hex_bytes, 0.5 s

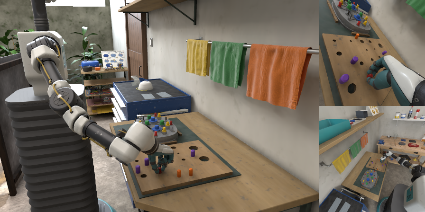R -11 500 774, 4 100 6, 59 -7 80, 8, tips 16 36 124, 24 58 125, 6 58 125, -10 40 66, -21 39 60. Base. Camera 535, -1 31 95, 100 2 0

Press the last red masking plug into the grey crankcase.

80B81D7657FE8087E3FFF80583C7EA7F87D87FA8077E37FB800800800800800800800800800
